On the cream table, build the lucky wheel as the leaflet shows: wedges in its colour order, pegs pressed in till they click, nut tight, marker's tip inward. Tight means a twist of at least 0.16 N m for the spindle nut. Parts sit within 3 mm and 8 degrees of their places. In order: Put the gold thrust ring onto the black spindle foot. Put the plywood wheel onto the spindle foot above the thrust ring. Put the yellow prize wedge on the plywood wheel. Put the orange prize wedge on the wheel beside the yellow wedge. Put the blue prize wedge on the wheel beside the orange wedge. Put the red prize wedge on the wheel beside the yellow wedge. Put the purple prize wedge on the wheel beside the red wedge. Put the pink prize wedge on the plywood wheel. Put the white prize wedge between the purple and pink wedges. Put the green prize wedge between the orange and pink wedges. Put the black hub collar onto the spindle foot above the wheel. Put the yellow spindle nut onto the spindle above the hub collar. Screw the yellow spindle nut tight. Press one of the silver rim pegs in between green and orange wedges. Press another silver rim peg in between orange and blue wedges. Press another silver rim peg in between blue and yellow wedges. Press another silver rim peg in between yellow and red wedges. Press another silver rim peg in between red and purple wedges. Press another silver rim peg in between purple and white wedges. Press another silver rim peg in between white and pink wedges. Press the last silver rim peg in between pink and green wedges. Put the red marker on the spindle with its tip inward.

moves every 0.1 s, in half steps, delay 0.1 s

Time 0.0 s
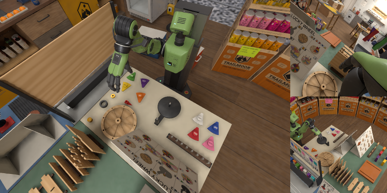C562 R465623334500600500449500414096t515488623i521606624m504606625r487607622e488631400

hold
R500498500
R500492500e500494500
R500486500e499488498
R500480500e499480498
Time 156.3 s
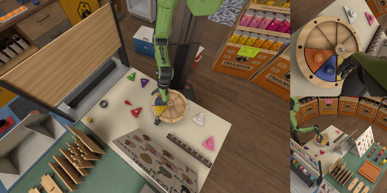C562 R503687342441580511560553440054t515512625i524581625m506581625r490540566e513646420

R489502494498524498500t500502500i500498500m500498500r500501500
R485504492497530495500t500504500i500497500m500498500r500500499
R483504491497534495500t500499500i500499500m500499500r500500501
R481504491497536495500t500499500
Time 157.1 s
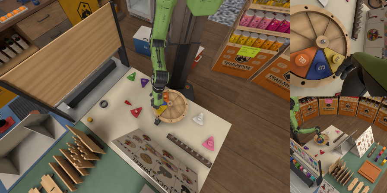C562 R497689340456584531529546416048t515515625i524578625m506578625r490540566e507645415

R481504491490536497500
R481504491490536497500
R479506493490534497500
R479506493488534496500
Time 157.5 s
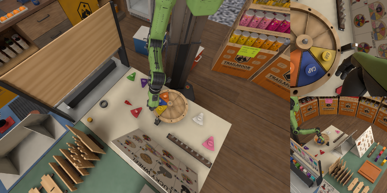C562 R494690338468588536506540408048t515515625i524578625m506578625r490540566e504644415

R477506493488534496500
R477506493488534496500
R477506493486534496500
R475508494484534496500
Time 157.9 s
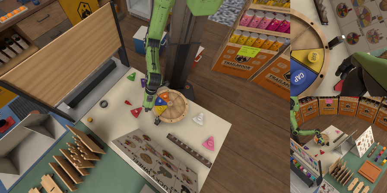C562 R489692336481592534480531407048t515515625i524578625m506578625r490540566e499643415

R473508492484534496500
R471508492484532496500
R467510491481532495500
R465512491479530495500
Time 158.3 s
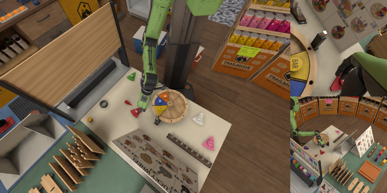C562 R484694334491596527461522411048t515515625i524579625m506579625r490540566e496642416

R459512488477528495500
R457514488477526495500
R455514487476520497500
R459514488478514497500
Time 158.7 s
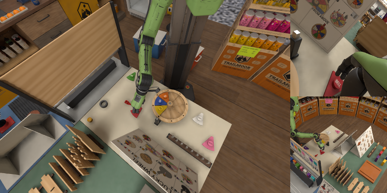C562 R475697331499599511443509418049t515515625i524579625m506578625r490540566e490641420

R467510491484508498500
R479506495488504498500
R488502496494502499500
R496500499
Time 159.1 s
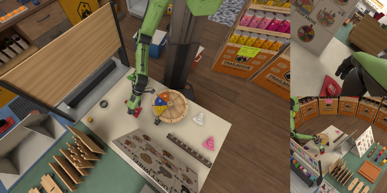C562 R469699329500600500439500421049t515515625i524579625m506579625r490540566e487639422

hold
hold
R500510500500498500500t500505500i500495500m500495500
R500520500500496500500
R500528500500496500500t500505500i500495500m500495500
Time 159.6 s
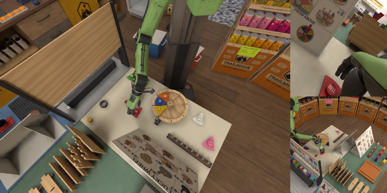C562 R469700329500600500439500421047t515516625i524577625m506577625r490540566e487639422

R498528498500494500500t500505500i500495500m500495500
R498524500t500504500i500495500m500495500
R500518500500498500500t500505500i500495500m500495500
R500510500500498500500t500505500i500495500m500495500
